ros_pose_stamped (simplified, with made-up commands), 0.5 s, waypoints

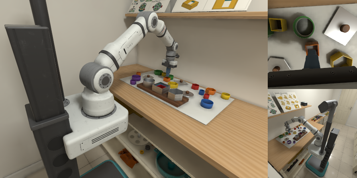R 721 106 60, 0 0 -100, 5 -100 0, 0. Base. Camera -187 -531 433, 59 68 -43, 77 -64 4
pose: {position: {x: 0.7209, y: 0.1064, z: 0.0604}, orientation: {x: 1.000, y: 0.024, z: -0.002, w: 0.002}}
gripper: {position: 0.0000}
base: {forward: 0.0000, left: 0.0000, turn_left: 0.000}

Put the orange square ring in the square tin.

pose: {position: {x: 0.7204, y: 0.1063, z: 0.0495}, orientation: {x: 1.000, y: 0.023, z: -0.001, w: 0.002}}
